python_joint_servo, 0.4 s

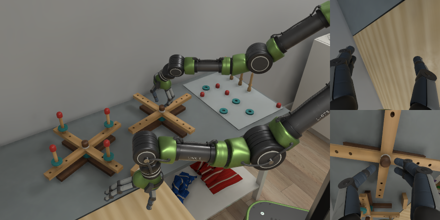R joints -8 40 46 -20 -49 -148, 756 -152 129, 2 -1 -100, -97 26 -2, 41, tips 0 -30 145, 12 28 147, -12 28 146. L joints 23 34 69 0 -110 0, 673 472 196, 49 20 -85, -78 -33 -53, 126, tips 0 75 145, 12 -74 147, -12 -74 147. Torso joints 719. Base. Camera 398 1017 1033, 22 -76 -62, -96 -29 1
right.servo_j([-0.145, 0.692, 0.802, -0.354, -0.848, -2.589])
right.gripper.move(0.041)
right.move_thumb(0.000, -0.030, 0.145)
right.move_index(0.012, 0.028, 0.147)
right.move_middle(-0.012, 0.028, 0.146)
left.servo_j([0.402, 0.586, 1.196, 0.000, -1.921, -0.005])
left.gripper.move(0.126)
left.move_thumb(0.000, 0.075, 0.145)
left.move_index(0.012, -0.074, 0.147)
left.move_middle(-0.012, -0.074, 0.147)
torso.move(0.719)
base.move(0.000, 0.000, 0.000)

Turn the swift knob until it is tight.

right.servo_j([-0.144, 0.733, 0.641, -0.397, -0.737, -2.528])
right.move_index(0.012, 0.029, 0.147)
